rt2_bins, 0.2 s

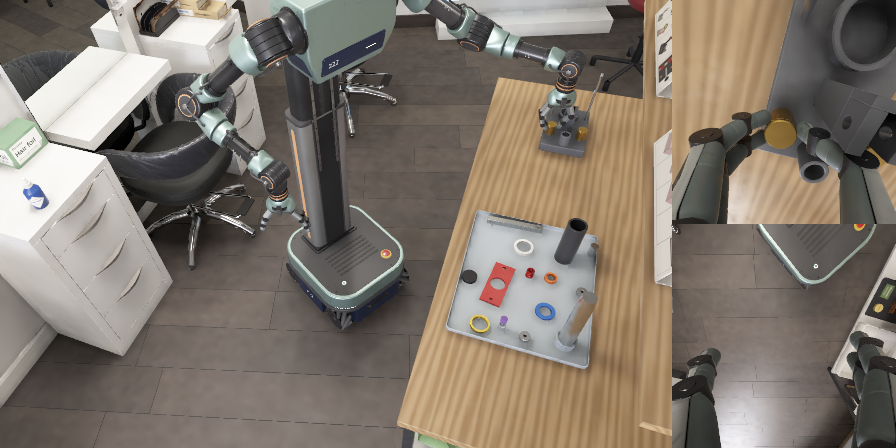R 159 -338 816, 0 0 -100, 64 77 0, 126, tips 0 -75 146, 12 74 147, -12 74 147. L 467 588 914, -1 0 -100, 72 69 0, 26, tips 0 21 146, 12 -21 147, -12 -23 148. Base. Camera 1176 -820 2129, -53 36 -77, 62 79 -6

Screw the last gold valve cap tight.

0 128 128 128 128 128 128 0 128 128 128 128 128 128 128 128 128 128 128 128 128 128 109 235 128 128 127 128 129 127 128 128 127 128 128 128
